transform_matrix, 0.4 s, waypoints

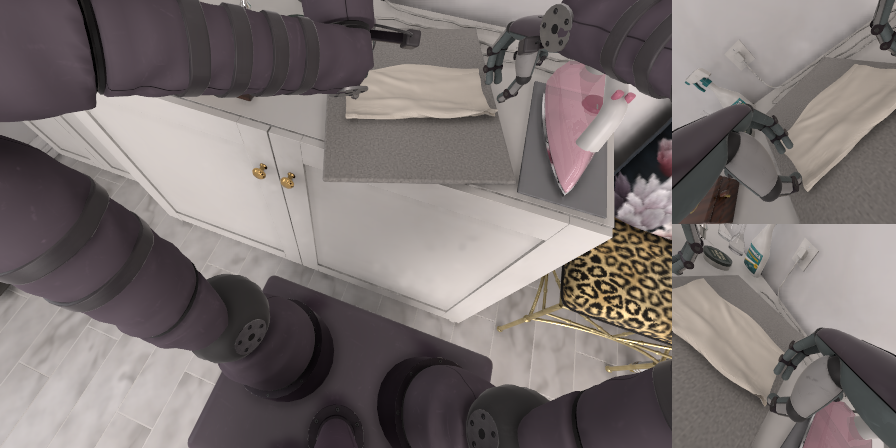R 601 -75 943, 8 4 -100, 86 50 9, 28, tips 15 21 140, 24 63 141, 6 63 141, -9 33 70, -22 32 63. L 515 168 947, 9 2 -100, -98 -16 -9, 36, tips 15 -17 139, 23 -67 140, 6 -68 141, -9 -32 70, -22 -32 62. Camera 31 23 1357, 43 17 -89, 36 -93 0
right matrix: -0.501 0.861 0.084 0.601 0.865 0.500 0.038 -0.075 -0.009 0.092 -0.996 0.943; gripper: 0.028; thumb: 0.015 0.021 0.140; index: 0.024 0.063 0.141; middle: 0.006 0.063 0.141; ring: -0.009 0.033 0.070; little: -0.022 0.032 0.063
left matrix: 0.166 -0.982 0.089 0.515 -0.986 -0.165 0.022 0.168 -0.007 -0.092 -0.996 0.947; gripper: 0.036; thumb: 0.015 -0.017 0.139; index: 0.023 -0.067 0.140; middle: 0.006 -0.068 0.141; ring: -0.009 -0.032 0.070; little: -0.022 -0.032 0.062

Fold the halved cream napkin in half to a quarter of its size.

right matrix: -0.800 0.597 0.058 0.592 0.600 0.799 0.043 -0.045 -0.021 0.069 -0.997 0.981; index: 0.024 0.064 0.141; middle: 0.006 0.064 0.141; ring: -0.009 0.032 0.069; little: -0.023 0.032 0.062
left matrix: -0.211 -0.975 0.075 0.555 -0.977 0.212 0.002 0.159 -0.018 -0.073 -0.997 0.984; thumb: 0.015 -0.016 0.139; index: 0.024 -0.067 0.140
